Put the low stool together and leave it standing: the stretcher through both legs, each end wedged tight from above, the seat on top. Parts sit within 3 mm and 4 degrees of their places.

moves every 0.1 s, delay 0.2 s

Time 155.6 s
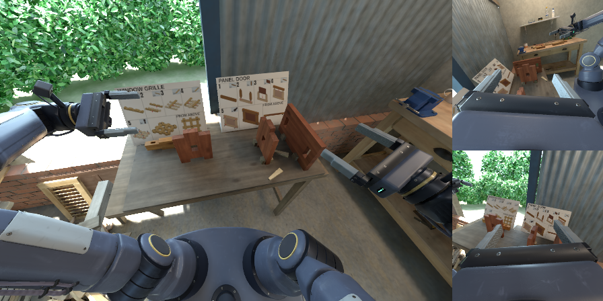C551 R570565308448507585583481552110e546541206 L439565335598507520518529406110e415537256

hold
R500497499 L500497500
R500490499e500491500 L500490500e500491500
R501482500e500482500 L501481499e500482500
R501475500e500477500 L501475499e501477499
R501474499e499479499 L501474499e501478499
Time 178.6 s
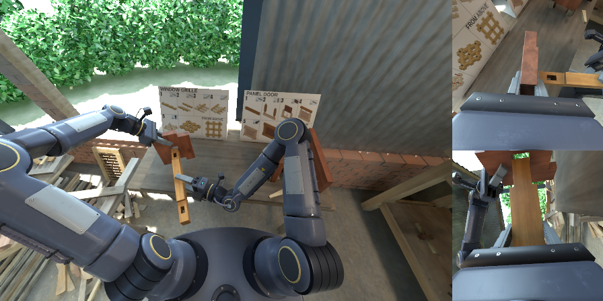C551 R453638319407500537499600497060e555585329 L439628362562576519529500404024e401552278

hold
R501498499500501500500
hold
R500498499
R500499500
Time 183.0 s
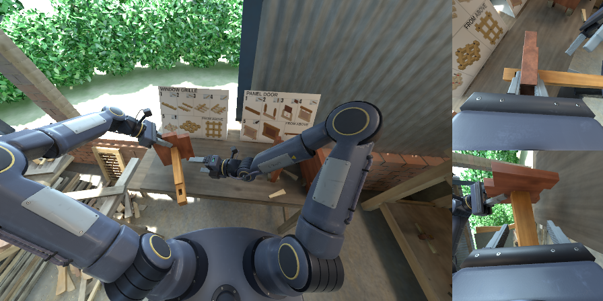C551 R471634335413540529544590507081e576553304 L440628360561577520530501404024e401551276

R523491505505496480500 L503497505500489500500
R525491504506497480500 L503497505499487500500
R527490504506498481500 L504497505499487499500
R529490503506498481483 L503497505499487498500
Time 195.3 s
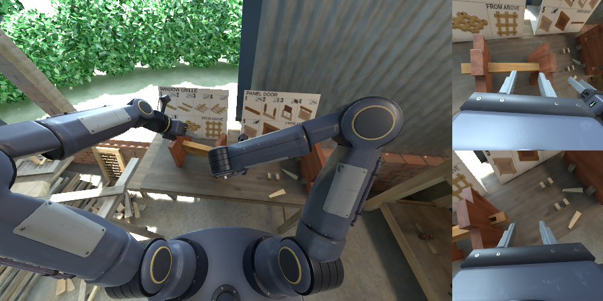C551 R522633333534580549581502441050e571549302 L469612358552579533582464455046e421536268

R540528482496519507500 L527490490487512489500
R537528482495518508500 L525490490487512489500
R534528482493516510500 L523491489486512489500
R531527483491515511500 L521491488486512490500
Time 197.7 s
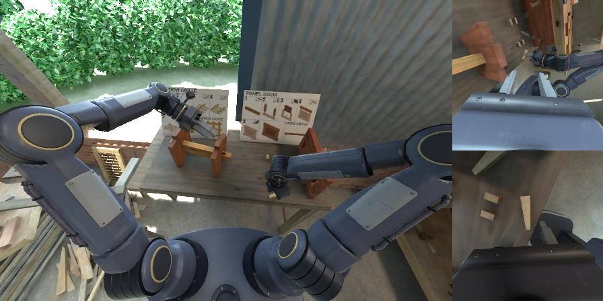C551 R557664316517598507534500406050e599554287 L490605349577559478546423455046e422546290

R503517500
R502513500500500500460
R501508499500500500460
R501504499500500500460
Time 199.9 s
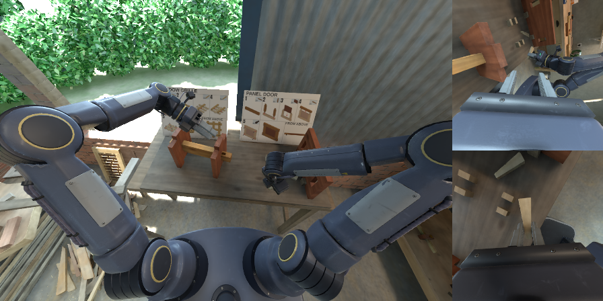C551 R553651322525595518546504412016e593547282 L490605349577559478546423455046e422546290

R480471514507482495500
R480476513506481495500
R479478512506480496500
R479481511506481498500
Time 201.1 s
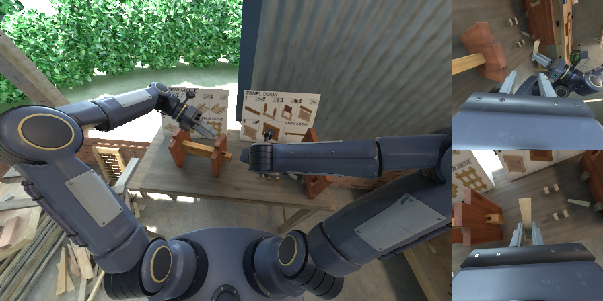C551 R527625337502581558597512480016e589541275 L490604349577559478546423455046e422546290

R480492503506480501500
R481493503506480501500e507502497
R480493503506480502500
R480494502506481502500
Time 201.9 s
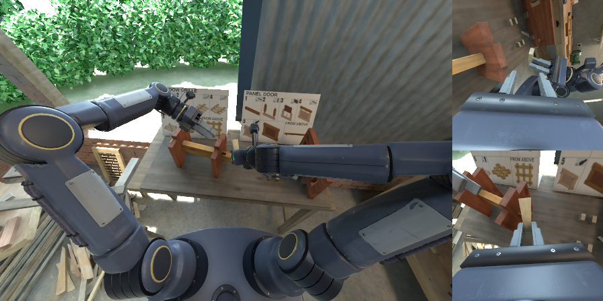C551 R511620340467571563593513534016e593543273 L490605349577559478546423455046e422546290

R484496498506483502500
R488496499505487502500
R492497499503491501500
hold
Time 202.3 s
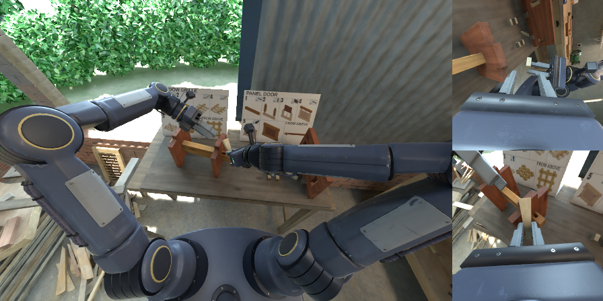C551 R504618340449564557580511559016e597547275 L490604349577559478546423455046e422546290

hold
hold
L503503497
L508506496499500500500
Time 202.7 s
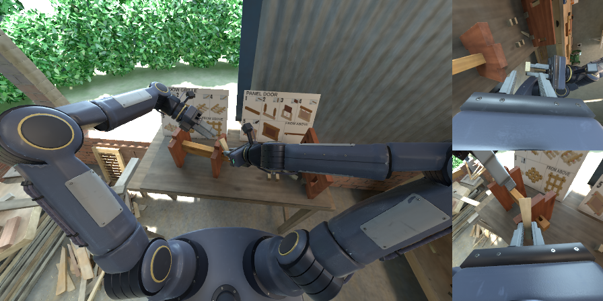C551 R503618340447564556578511562016e598548276 L490604349577559478546423455046e422546290

L514510495
L517512495
L515511495
L512508495500500500460
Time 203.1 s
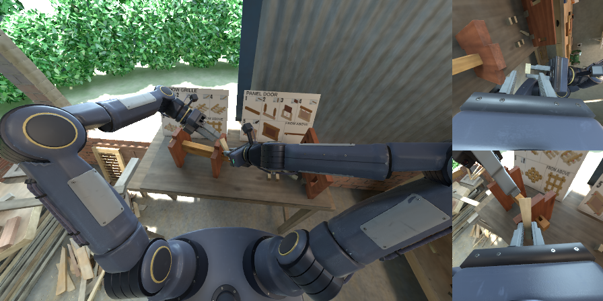C551 R503618340447564556578511561016e598548276 L495609347577559477546423456046e423546292

L508505496500500500460
L505503497500500499460
L502501499500500499462
hold
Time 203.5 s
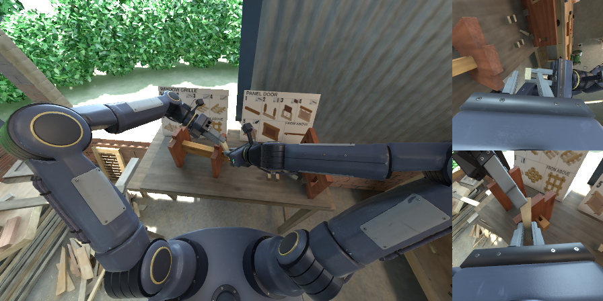C551 R503618340447564556578511561016e598548276 L498611346578559477546423456024e424546293

L500499499
hold
hold
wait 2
R499499498500500500518
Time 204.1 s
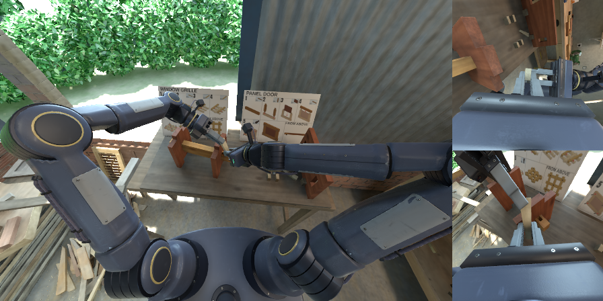C551 R503618340447564556578511561016e598548276 L498611346578559477545422456011e424547293

hold
hold
R500500499
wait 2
R502497497500500500508 L499499500
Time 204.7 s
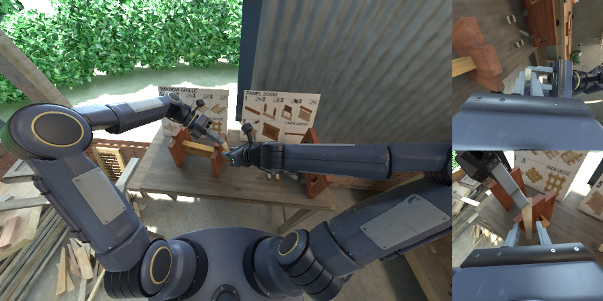C551 R503618340447564556578511561034e598548276 L498611346578558477545422456011e424547293

R505494494 L498497501
R508490490 L496495502501500501500
R510487487 L492494504503500501500
R509488488 L486493505507501501500
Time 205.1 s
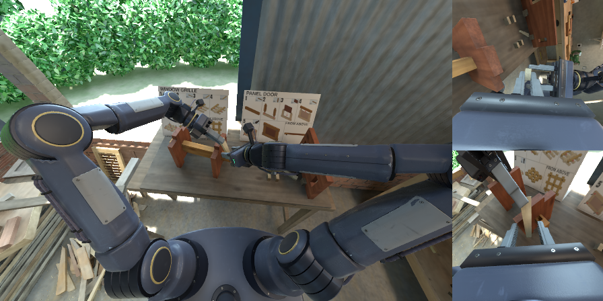C551 R504617338447564556578511561042e598546271 L498611347578559477545422456011e424546293

R506492493 L480494505511503501500
R503496497 L474495505515504502500
R503499498 L470495505518505503500
R509502497 L468495504519505503500
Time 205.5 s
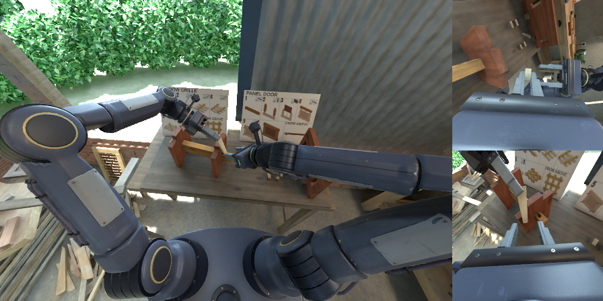C551 R507613335447564556578511561042e601547265 L490608349576563484545431443011e422545289

R519507495500499499500 L467495503519505504500
R532514496500498498507 L466495503519506504500
R543520498500498496500 L465494504518508503500
R550526502500498494500 L459495505517510503500
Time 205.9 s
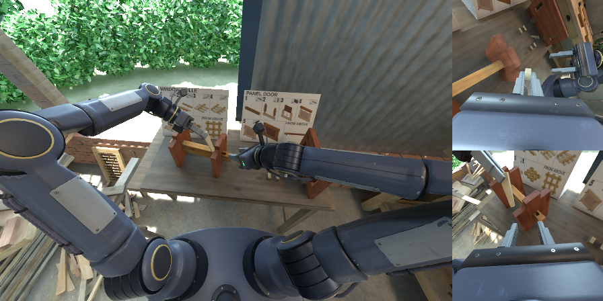C551 R515616334447564555577510563042e610553263 L477606352572570496543451424011e419542281

R550529506499497493500 L453495505514513504500
R550532510498496491500 L448495507513515505500
R549533513497496489500 L447496508511516505500
R548534513496496487500 L446498510510517504500
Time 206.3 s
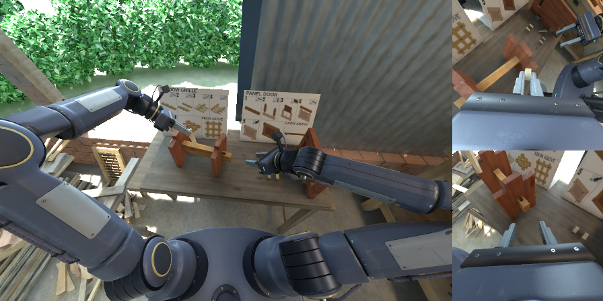C551 R533626336450569553576505565049e625572258 L460604354569573500532469411011e415542278

R547534513495496486500 L446501512510517503500e484519521
R547535514493495485500 L450506517509518503500
R546535513490495485500 L457511523508518503500
R544535512488496486500 L471518529508519503500
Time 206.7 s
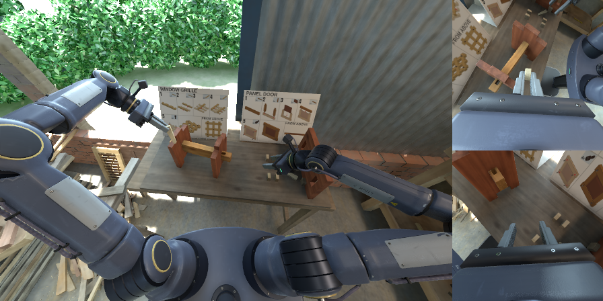C551 R553640341460580545571496570049e629582259 L438604359564577495511485402011e409550286

R542534511486497486500 L485525534507520502500
R536529508486497488500 L502528532506518501500
R532525506486497489500 L513528527506515501500
R525520504489498492500 L518524517505511501500
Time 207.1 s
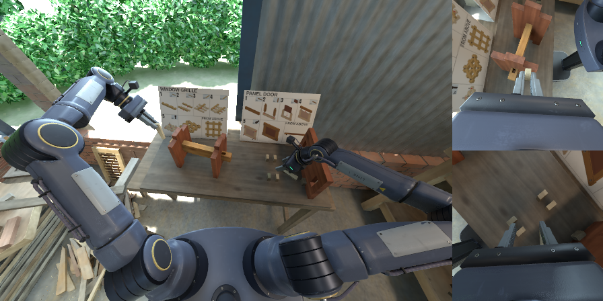C551 R571655346475593528566496575049e629584268 L428612371559580486484495401011e409566305

R516513503493499494500 L519520508503507501500
R509506501496500496500 L515514501
L509509498
L504504498
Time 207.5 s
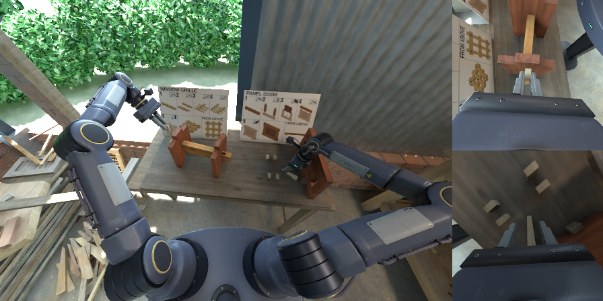C551 R580663348484598513563500577049e627586274 L435623378556581482470500405011e413570310

R499499499
hold
hold
L500500498
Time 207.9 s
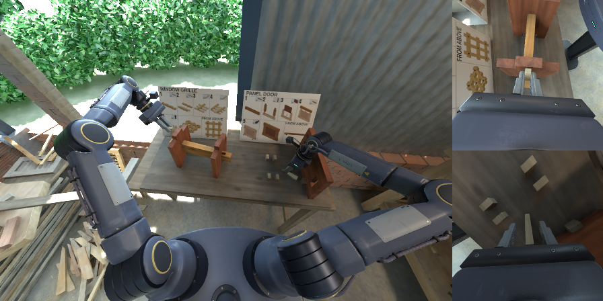C551 R580663348485598513564500577049e627586275 L436624378556581483470500405011e413570310

hold
hold
R499504500 L500500499
R498510501 L500501499500501499500
R497516502 L501503498
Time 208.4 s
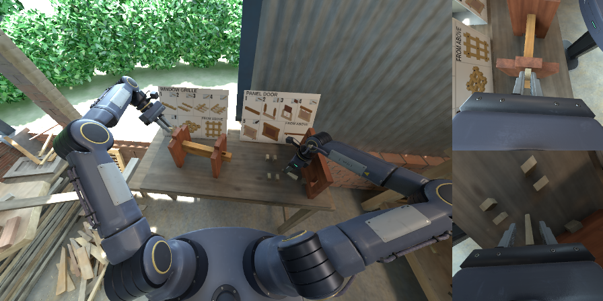C551 R580663348485598513564500577049e627586275 L436624378556581483470500405011e413570310

R497518502e502515508 L501505498
R497516501 L501507498
R498513500500500500460 L500509498
R498508500500500500460 L501512498
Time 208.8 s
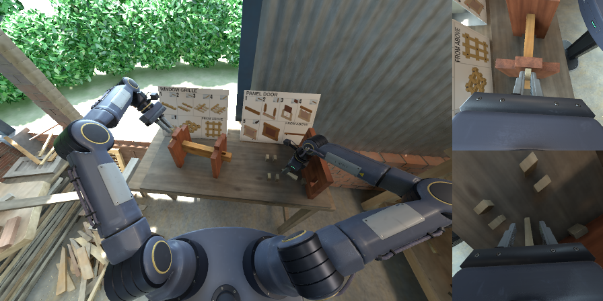C551 R579670349485598513564500577049e628591278 L437626377556581482469500405011e412570310

R499504500500500500460 L501515498
L501517498
R500500499500500500460 L501519498
R499499499500500500470 L501517499
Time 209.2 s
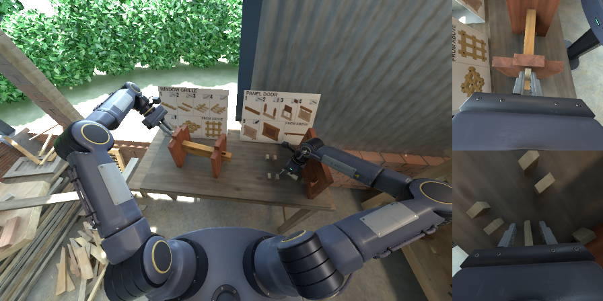C551 R579673350485598513564500577037e628592279 L437632377556581482469500405011e411572310

L501515499
R500499499 L500511498
L500509498
L500505499
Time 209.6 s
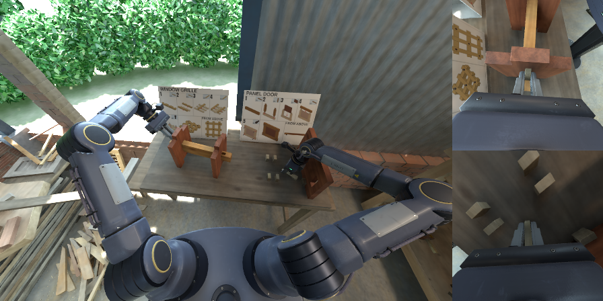C551 R579673350485598512564500577014e628592279 L438639377556581482469500405011e411573311

L501503499499500499500
L500502499
hold
hold
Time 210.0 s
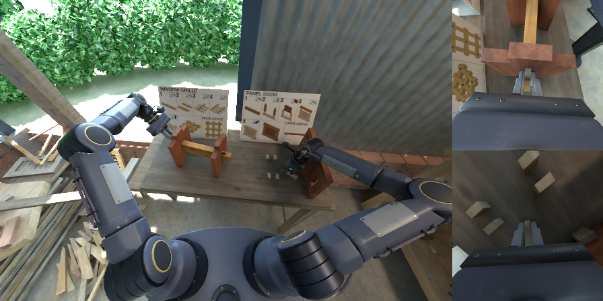C551 R579673350485598512564500577014e628592279 L438641377557580482469500405011e411574312

L500501499500500500518
hold
hold
hold
hold
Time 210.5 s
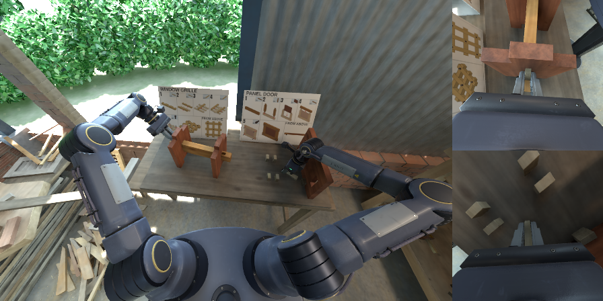C551 R579673350484598512564500577014e628592279 L438641377556580482469500405014e411574312

hold
R500498499 L499498498501500500515
R500493499 L495495500
R499486499 L490490502
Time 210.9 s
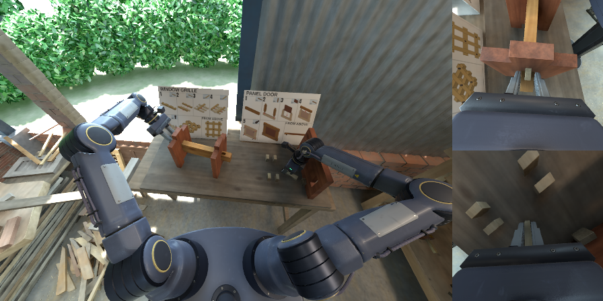C551 R579673350485598512564500577014e628592279 L438641377557580482469500405035e411574311

R494478498500502502500 L484482503
R489472497499505504500 L482474503
R482472496498509507500 L489466498499498499500
R476475496497513510500 L502460493498496499500
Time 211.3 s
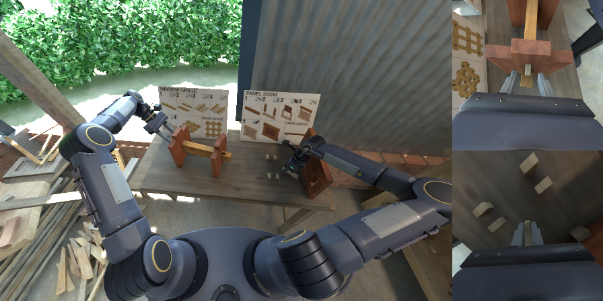C551 R577666349483598513565501576014e627588277 L433636378557581482469500405044e410575312

R473479496496515512500 L518459485498492498500
R473481497496515512500e500500501 L531461480497489497500
R472481499496516512500e500501503 L539465477495485496500e499463467
R473482501495516512500 L542470478494483496500
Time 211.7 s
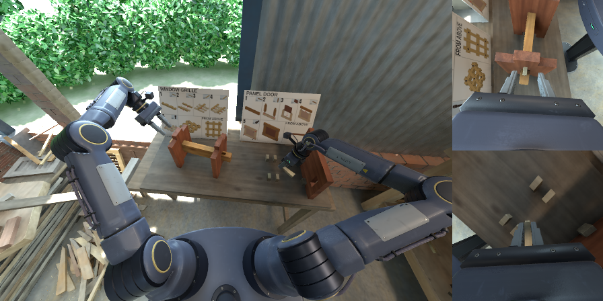C551 R566656348470595512578517560014e626585277 L438618374560578486479498402044e411564304

R474483502495516512500 L539477480494481495500
R476483503495516512500 L537481483495481495500
R476483503495516511500 L534484485494481494500
R476482504495517511500 L534485486494481494503
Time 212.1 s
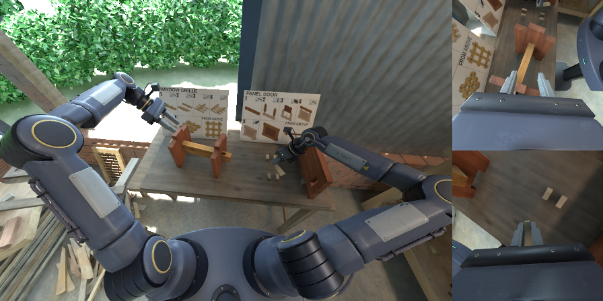C551 R555649349458589514585534539014e626585278 L454609366567574496505490401044e412551291

R477482504495517511500 L531487488494481494500
R478482505495516511500 L531488489494482494500
R478482505494516511500 L530490490493482494500
R479482506494516511500 L529491490493482494500
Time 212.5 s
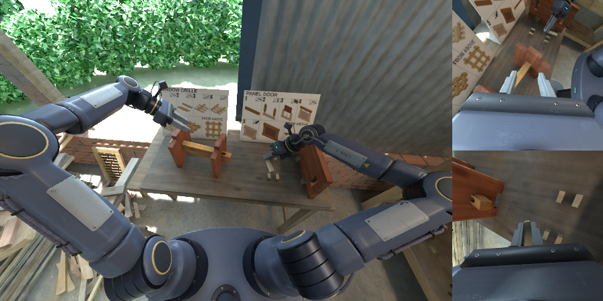C551 R547643351449584518586548518014e624582279 L466604362572569507527482405047e415543280

R480482506494516511500 L528491490493482494500
R480482506495516510500 L528491491493482493500
R481481506494517510500 L529492492492482493500
R482481506494517509500 L528493492492483493500
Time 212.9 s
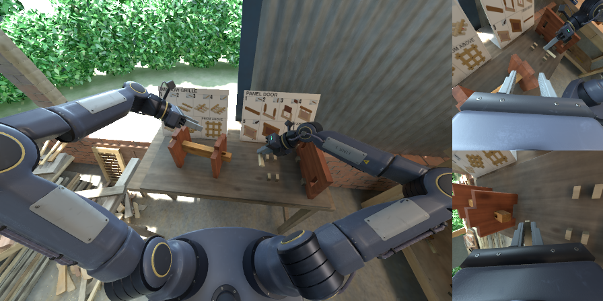C551 R539635354441577524578562494014e622578280 L478600358574564520548469418047e418539272

R483480507494517509500 L528493493492483493500
R483480507494517509500 L528494493491483493500
R484480508494518510500 L528495494491484493500
R484479508494518509500 L526495494492485494500
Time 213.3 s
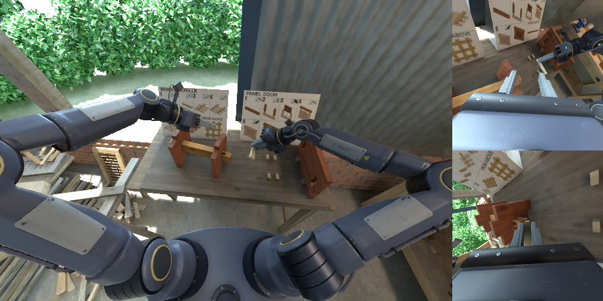C551 R531627358438571533563570467014e618571280 L492597355574559532564453439047e421536268

R485479508494518508500e485479499 L519496495494488495500
R486479507494517508500e486483500 L512497496496492497500
R487479508494518508500e483480498 L506498497
R488479508494518507500
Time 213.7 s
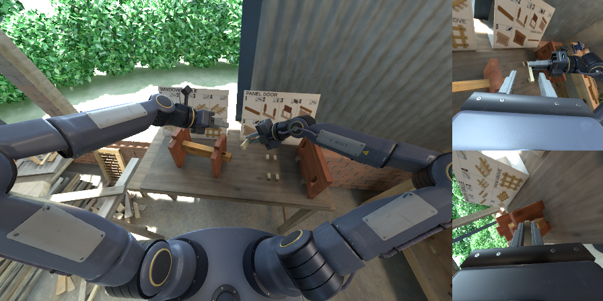C551 R525619361439567542546573449014e612563280 L500596354572558539569444455047e423535266

R488479507494517507500
R489481506495515506500
R492486505496511505500
R495491503498507503500
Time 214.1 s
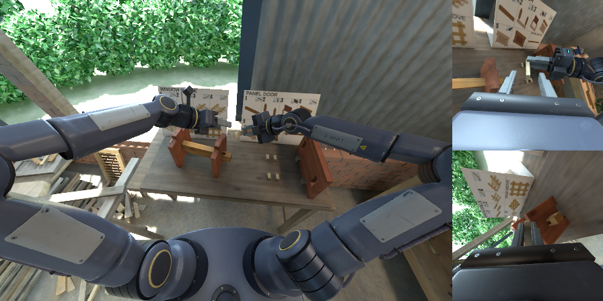C551 R520610365444565551522571433014e603552278 L501596353571558539570443457047e423535266

hold
R500498499500501500500
hold
hold
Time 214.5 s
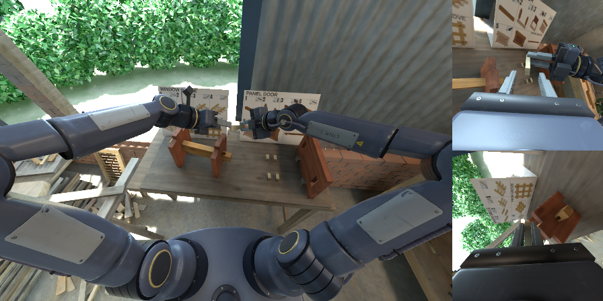C551 R518608366445565553515570431014e600550277 L501596353572558539570443457047e423535266

L503502502499500499500
L508506504
L513510507
L515511508
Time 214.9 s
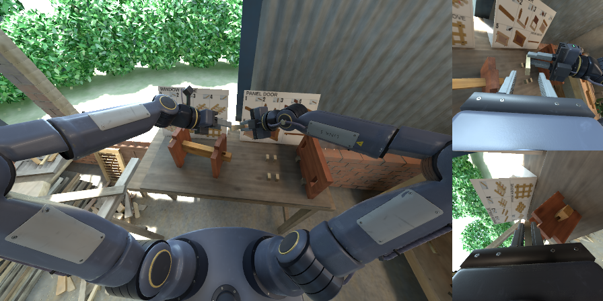C551 R519608366446565554515570430014e600550277 L502596354572558539569442457047e423535268

L514510507500499500500
L511508505500499500460
L507505503500500500460
L504503501501500500460
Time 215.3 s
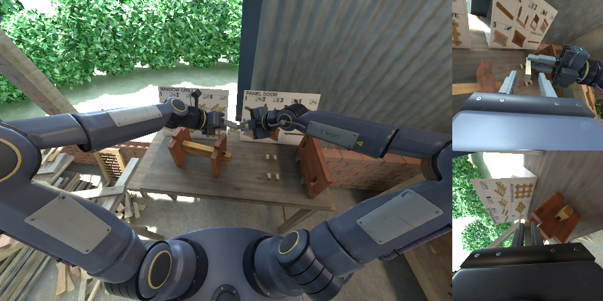C551 R519608366446565554515570430014e600550277 L507601357572558539570442458047e425537274

L501501500501500500460
L500499498500500500472
hold
hold
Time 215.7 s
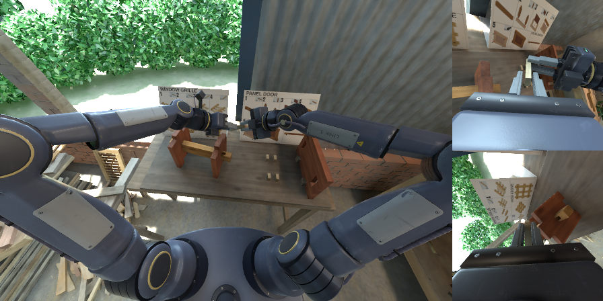C551 R519608366446565553515570430014e600550277 L509602358572558539570442457011e426537276

hold
hold
R499499499500500500518
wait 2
L500500499
R500500499
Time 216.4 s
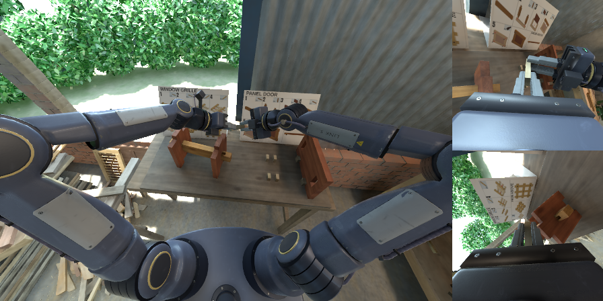C551 R518608366445565553515570430020e600550277 L509602358572558539570442458011e426537276

hold
R502498497500500500510 L499498498
R505493493e507503495 L497498497
R509489490500500499500e510503489 L495497495
